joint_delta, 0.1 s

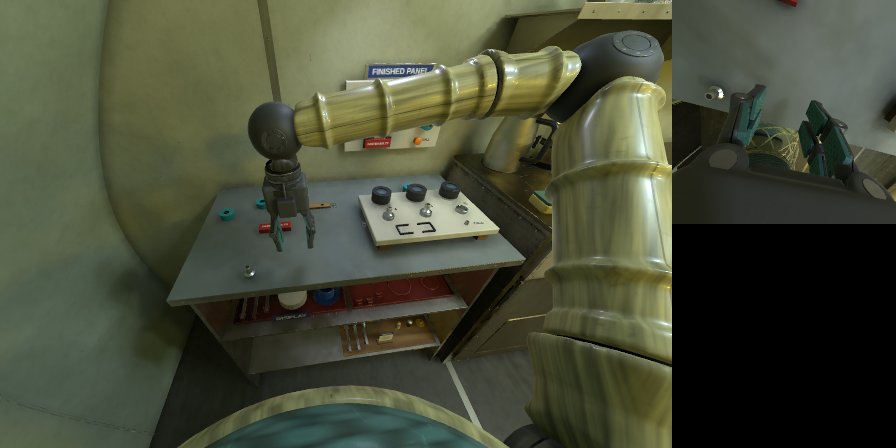R joints 124 29 79 123 -61 -80 88, 513 30 87, 0 0 -100, 1 -100 0, 54. Torso joints 399. Base. Head -8 40. Camera 135 -12 437, 76 -11 -64, -14 -99 0

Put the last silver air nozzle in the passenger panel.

R496438507481502525538500 B500500500
